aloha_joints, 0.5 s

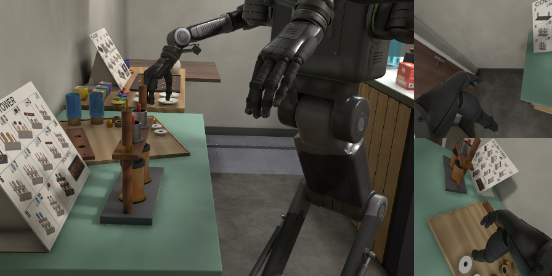R joints 98 141 -116 122 91 -41 -29, 148 -518 160, 1 1 -100, 100 6 1, 64, tips 15 7 124, 24 86 126, 7 86 126, -10 40 66, -22 39 59. L joints 114 49 -109 109 71 -66 66, 509 199 345, 0 0 -100, -100 0 0, 96, tips 15 12 123, 21 -106 124, 4 -106 125, -13 -107 122, -28 -104 102. Torso joints 378. Base. Camera 1140 632 528, -70 -65 -31, -69 72 4
[1.985, 0.850, -1.905, 1.899, 1.234, -1.149, 1.150, 1.00, 0.015, 0.012, 0.123, 0.021, -0.106, 0.124, 0.004, -0.106, 0.125, -0.013, -0.107, 0.122, -0.028, -0.104, 0.102, 1.706, 2.465, -2.033, 2.129, 1.586, -0.712, -0.502, 0.67, 0.015, 0.007, 0.124, 0.024, 0.086, 0.126, 0.007, 0.086, 0.126, -0.010, 0.040, 0.066, -0.022, 0.039, 0.059, 0.378, 0.000, 0.000, 0.000]

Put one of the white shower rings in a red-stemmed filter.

[1.988, 0.850, -1.903, 1.898, 1.239, -1.152, 1.147, 1.00, 0.015, 0.012, 0.123, 0.021, -0.106, 0.124, 0.004, -0.106, 0.125, -0.013, -0.107, 0.122, -0.028, -0.104, 0.102, 1.671, 2.421, -2.260, 1.864, 1.904, -0.488, -0.950, 0.67, 0.015, 0.007, 0.125, 0.023, 0.086, 0.125, 0.007, 0.085, 0.125, -0.010, 0.040, 0.066, -0.021, 0.039, 0.059, 0.376, 0.000, 0.000, 0.000]
